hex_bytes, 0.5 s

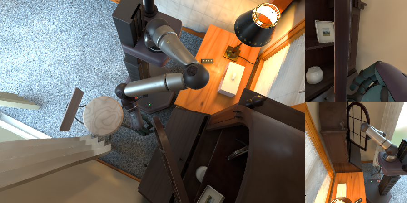R -16 997 64, 58 76 -29, -6 -32 -95, 15, tips 15 31 124, 22 62 126, 3 60 125, -12 56 122, -28 58 109. Camera 1492, 0 98 20, 100 0 0

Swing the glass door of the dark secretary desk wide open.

35FAF55F083982B637DC780C80C7F6800800800800800800800800800800800800
